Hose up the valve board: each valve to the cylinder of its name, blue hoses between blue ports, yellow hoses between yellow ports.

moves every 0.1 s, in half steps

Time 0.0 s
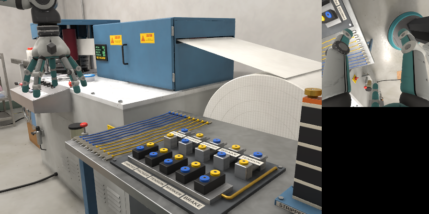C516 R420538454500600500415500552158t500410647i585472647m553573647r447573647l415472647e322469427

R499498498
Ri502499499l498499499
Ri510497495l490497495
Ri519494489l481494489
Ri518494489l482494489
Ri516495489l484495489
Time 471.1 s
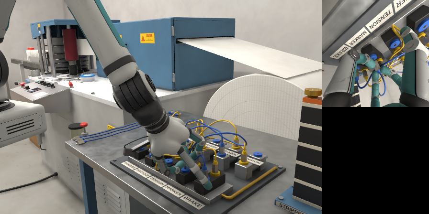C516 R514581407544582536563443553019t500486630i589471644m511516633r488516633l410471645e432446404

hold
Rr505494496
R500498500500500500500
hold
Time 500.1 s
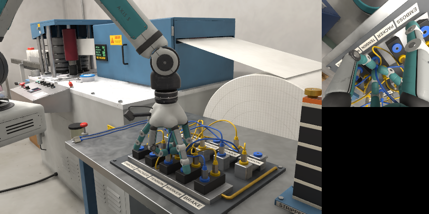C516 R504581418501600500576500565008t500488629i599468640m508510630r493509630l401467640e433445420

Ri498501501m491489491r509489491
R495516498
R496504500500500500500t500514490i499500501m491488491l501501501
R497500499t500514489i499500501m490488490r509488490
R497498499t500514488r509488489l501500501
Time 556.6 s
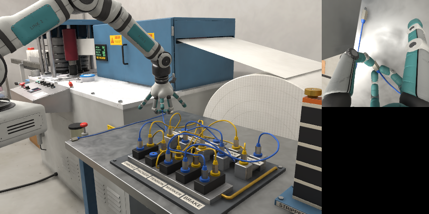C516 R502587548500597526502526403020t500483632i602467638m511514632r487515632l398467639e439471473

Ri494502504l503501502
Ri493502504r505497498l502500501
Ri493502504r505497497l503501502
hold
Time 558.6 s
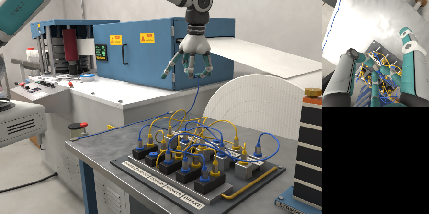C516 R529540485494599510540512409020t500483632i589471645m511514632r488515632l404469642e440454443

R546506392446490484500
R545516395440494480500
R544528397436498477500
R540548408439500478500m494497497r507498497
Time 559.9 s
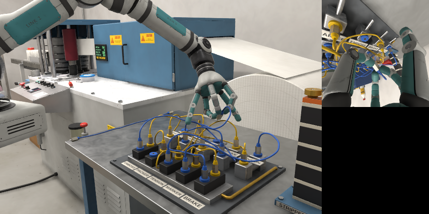C516 R545565450518578439535437430021t500483632i589471645m511515633r488516632l404469642e451469451

hold
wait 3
R497510493499500498500
R496524486
R498542490499500498500
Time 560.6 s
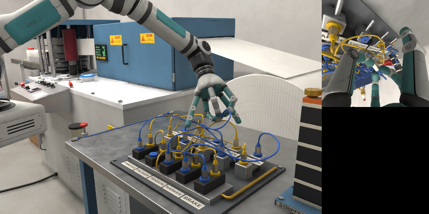C516 R545567449518577439534437430021t500483632i589471645m511515633r488516632l404469642e451470451

R498552496t500503498m492497496
R499552498t500504498m496495497r504496497
R498546501
R497530508
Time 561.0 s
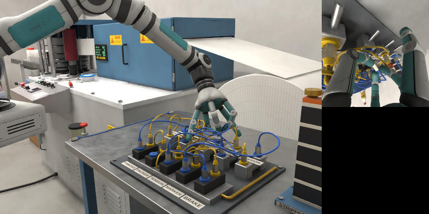C516 R545579448518577439534437431020t500483632i589471645m511514633r488516632l404470642e455475452

R497512514
R498506512
R496506506
R495506504
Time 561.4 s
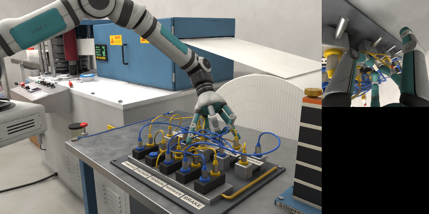C516 R545581450518577439535437431020t500483632i589471645m511514633r488516633l404471643e455477454

R495506504t500505496r504496496
R495506504
R495506504
R495504504
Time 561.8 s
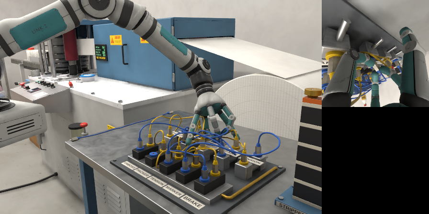C516 R545582451518577439535437431021t500484632i589471645m511515633r488516633l404472643e456478454

R494504507
R494506507
R492506508
R492504508
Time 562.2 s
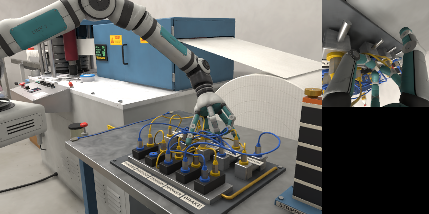C516 R545582451518577439535437431019t500488629i589471645m512516634r488517632l403472643e455478454

R492504508t500501500r504494497
R492504508502500499500t500500501
R492502508504500500500
R492502506510502502500m495493495
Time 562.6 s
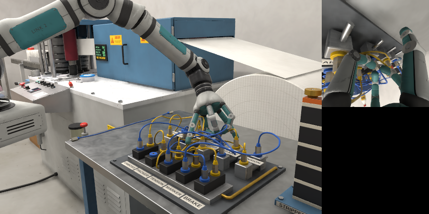C516 R544581452519578440535438430019t500488629i589471645m512516634r487516633l404472643e455477454

R493500505513502505500
R494500502518502508500r505495497
R496498500524502512500
R496494495534500514500t500501500l500497499
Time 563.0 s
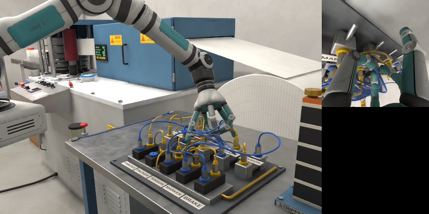C516 R544581453514586451539450423015t500488629i589471645m512512631r488513632l405472643e455474451

R496494495527500508500m495497498
Rr503498499l500497499
Rl502499501
R498498501500500500500t500502499m496498498r503498498l503499501
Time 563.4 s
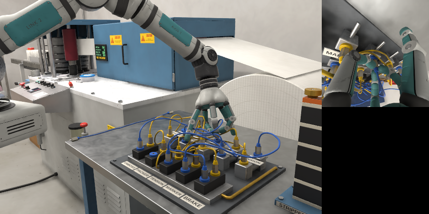C516 R544581453511592461541460418012t500488630i589471645m510510631r490512631l406471643e454472447

R497498499
hold
Rl502499501
Rl502499501
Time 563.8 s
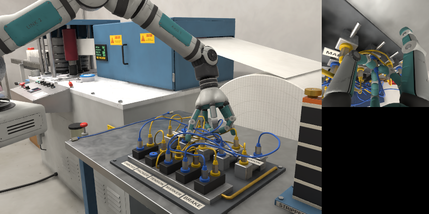C516 R544581453511592461541461418012t500489630i589471645m510510631r490512631l408472644e454471447

Rr504497498
R498496496507502501500t500505496i501499499m494495496r505495496l501499500
R500496494517502504500
R499494492522500506500t500506496r506494496
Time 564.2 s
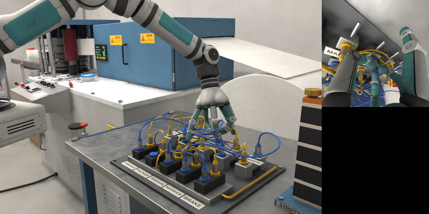C516 R544580453509594467541466415011t500489630i589471645m510510631r490512631l410472645e454471445

R496492495526498506500m493495495l501499500
R497492497528498506500i499500500r506494495
R497492497528500504500t500506496m493495495
R497494499526500506500
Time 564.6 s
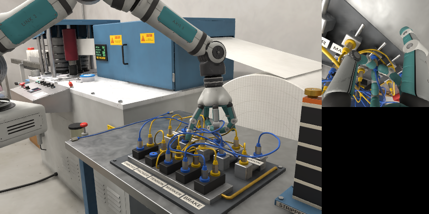C516 R543580452505599487543486411010t500489630i589471645m510509632r490512632l411471645e454467439

R498494501525500507500
R498496501516500506500t500507495m493495494r506493494
R497496499
Rt500506496m494496495r506494495
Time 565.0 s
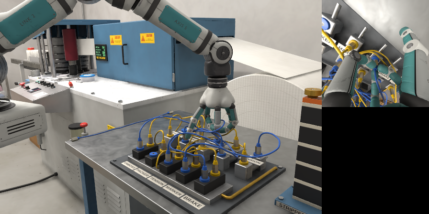C516 R543579453501600498544498410010t500489631i589471645m510509632r490512632l411471645e455468436

Rm493495495
hold
Rt500506495
R496498500
hold
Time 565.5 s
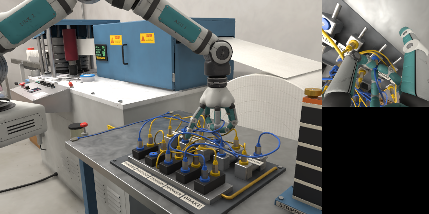C516 R543579453501600498544498410010t500489631i589471645m510509632r490512632l411471645e455468436

R496498500
Rt500505496m494496496r505495496
R496498500
hold
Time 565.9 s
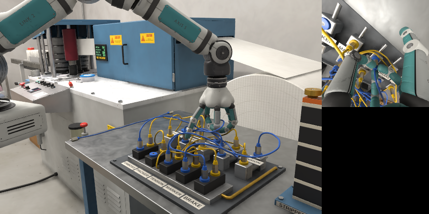C516 R543579453501600498544498410010t500489632i589471645m510509632r490512633l411471645e455468436

Rt500507494i501500500m493494494r507493494l499499499
R497498499503500501500t500511491m491492491r509490491
R499500498t500513489m489490489r510488489
R499502498503502501500m489489489
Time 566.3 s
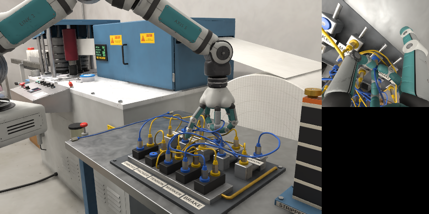C516 R543579453500600499544499410010t500489632i590471645m510509632r490512633l411471645e455468436

R497506499t500515487m488488487r511487487
R497510499t500516486m488487486r512486486
R496516500500500500500
R496520500l500500501
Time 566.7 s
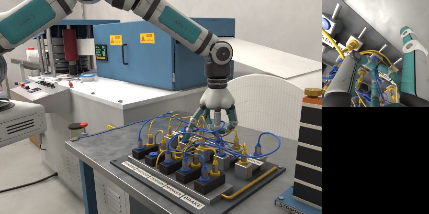C516 R543580453501600500544500410010t500490631i590471645m510509632r490512633l410471645e455468436

R496522500i499500500
R496526500
R496524500
hold
Rl500499499
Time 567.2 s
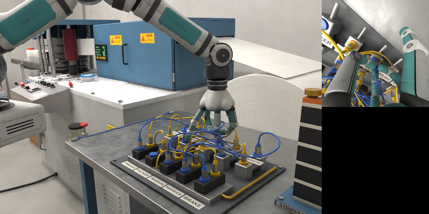C516 R543581453501600500544499410010t500490631i589471645m511508632r490512632l410471645e456469436

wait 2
Rl501500500
hold
R496522500
R496524500
R495526498
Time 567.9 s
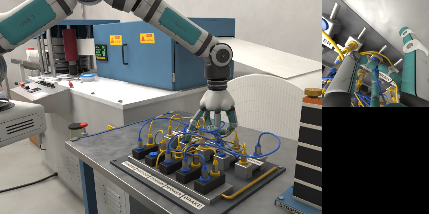C516 R543581453501600500544499410010t500490631i589471645m511508632r490512632l411472645e456469436

R495528498
R495530498
hold
R494526496
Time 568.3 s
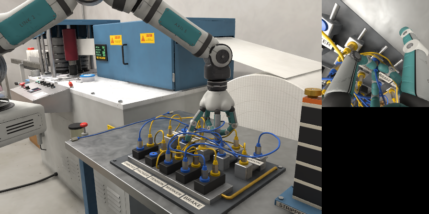C516 R543582453501600500544499410010t500490629i589471645m512507632r490513632l411472645e456469436

Rt500514489
hold
R494520496
R495508498500500500500
R497498499
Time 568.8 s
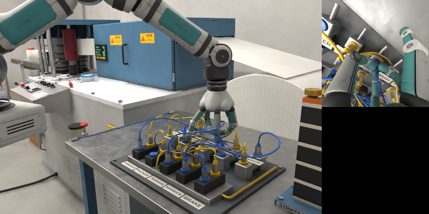C516 R543582453501600500544499410010t500491630i589471645m512507632r490513633l411472645e456469436

R497494499500502500500
R497494497t500513490i501500500m486490487r511486487l500499500
R497494497t500503498i508498496m493499496r504494496l492496496
R497494499t500484509i515496492m505515507r493510506l484494491
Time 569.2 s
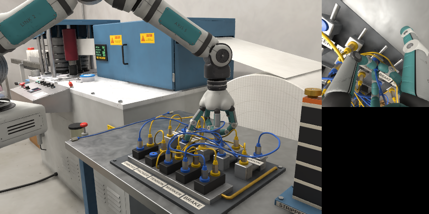C516 R543581453501600500543499410010t500491631i592470643m512507633r490513634l407471643e455468436

R497494499t500472511i518494489m512525510r486520509l482493489
Rt500469511i515495489m516527510r484523510l484494488
Rt500481505i511496491m514525507r489515506l487494488
Rm509519503r496506502l488495488
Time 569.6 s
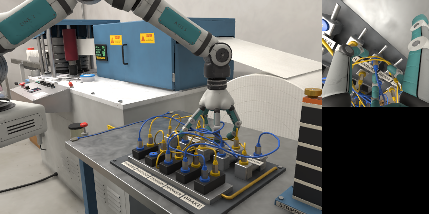C516 R543581453501600500543499410066t500461642i610464632m526534643r476533643l389464631e455468436

Rm505513501l490496490
Rl493497493
Rt500499500i501500499m500504500
Rm499501500l499499499
Rm498498500l501500500
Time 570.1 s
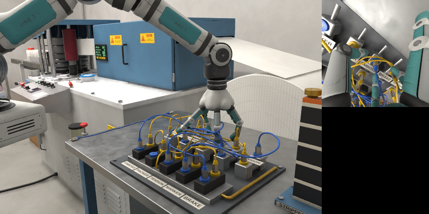C516 R543581453501600500543499410072t500460643i612463629m528542644r476533644l383461624e455468436

R498496496m498496500l501500501
R501492497m497495500l502500501
R504490498m497495500l501500502
R506490498m497496499l502501503
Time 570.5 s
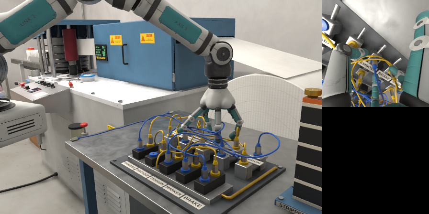C516 R544580453501600500543499410068t500460643i613463629m526537644r476533644l385462626e455468436

R507486497501500502500m498496499l502501503
R510476498m498497499
R513472499l502501502
R510474498
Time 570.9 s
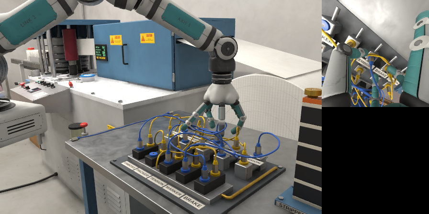C516 R547576453500600500543500410065t500460643i613463629m523533643r476533644l387463629e456469435

R508478499
R506474500m501501500
R504470498
R500464500
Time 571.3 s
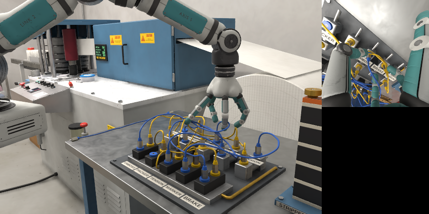C516 R549570452500600500544500410065t500459643i613463629m524533643r476533644l388464630e456469435

R498458501l499499499
R498450501
R498444501l499497498
R496438502l499495497
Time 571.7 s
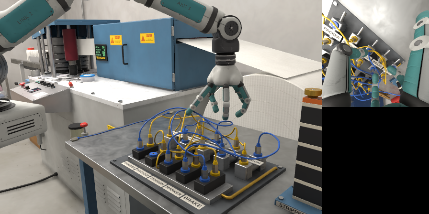C516 R549561452501600500545499411066t500459643i613463629m524533643r476533644l389469632e453465434

R497434503l497492495
R499436507l494487492
R498448505l496493495
R497468499l499500500
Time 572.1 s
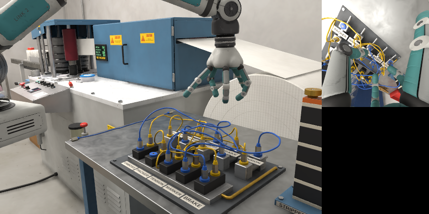C516 R549549453501600500544500410066t500459643i613463629m524533643r476533644l386460627e451462434

R497476497l501503502
R497486497
hold
hold
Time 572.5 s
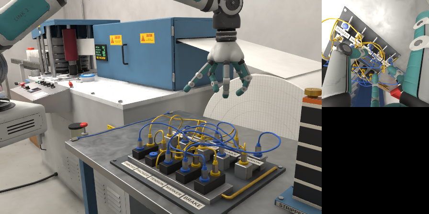C516 R549546452500600500543500410066t500459643i613463629m524533643r476533644l387463629e450462434

hold
hold
hold
hold
R467500509500494500500t500501499m499498498r501499498
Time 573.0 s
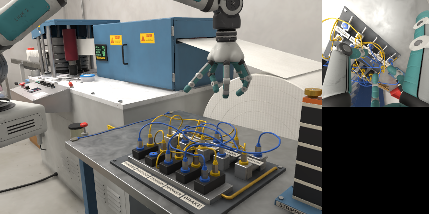C516 R549546452500600500543500410066t500459643i613463629m524533643r476533644l387463629e451462434

R433500521503486501500t500504495m497496494r503496494
R407498532503478501500t500508491m495493491r505493491
R392502536503472503500t500510491m494492492r506492491
R384504538503466503500t500506495m497496495r503496494
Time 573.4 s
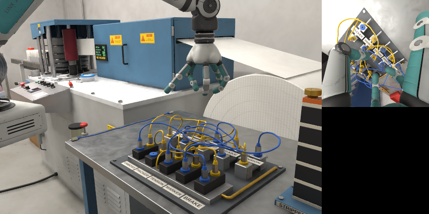C516 R530547459499600502557502418050t500467635i613463629m519527635r480527635l387463629e438450435

R384504540504462505500t500500499m498497498r502497497
R382504540505458507500m499498499r502498499
R384504540505456507500t500499500r501498500
R384502538505454507500t500501499
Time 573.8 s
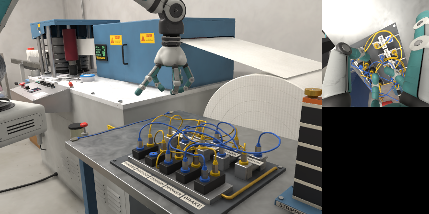C516 R504548468495600504580506440045t500467634i613463629m517524633r483524632l387463629e422440435

R384502538505450507500t500503499m499499500
R384504540503448507500t500499501
R384504540502448510500t500503499i498501502m497496498r503496498l502501502
R384504540502450510500t500500499i500500501m499500500r501500500l501500500
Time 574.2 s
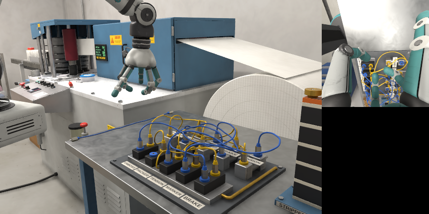C516 R478549477489599503596512475042t500469633i613463629m516523633r483523632l387463629e408435434

R385504541501450508500t500501499l500500499
R385504541501448508500t500506497i498501502m498497498r502497498l502500501
R385504541500450511500t500502500i499500500m501501500r499501500l498499499
R387504541499452509500i501499498l499500500
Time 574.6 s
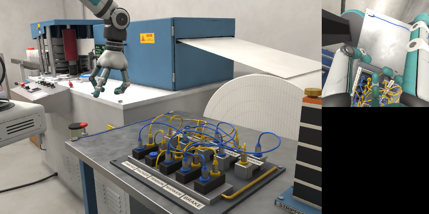C516 R452551486483599497598517514036t500473631i610465632m515521631r485521631l389464630e398432433

R387508541499454509500i504499496
R384514540499456509500i502499498r499501501
R389522540497458508500
R402542536498462505500i502499498
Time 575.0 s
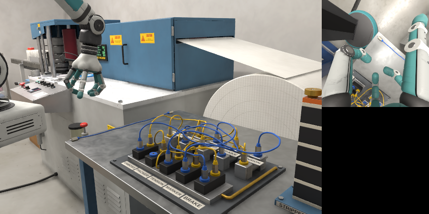C516 R427554494481597489586522546040t500472632i609464633m516523632r483523632l387464629e393432434

R419568529498468505500i504499496
R455592517498474505500
R488604507500480504500
R501596502502490504500l500500499
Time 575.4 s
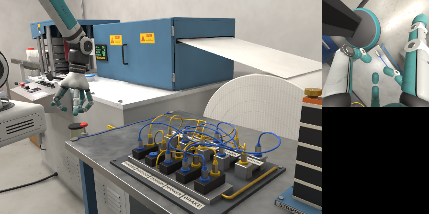C516 R415573498481597483574526562040t500472632i609465632m516523632r483523632l388464630e398436449

R502578499
R501558497
R501540497
R501520497l499500500
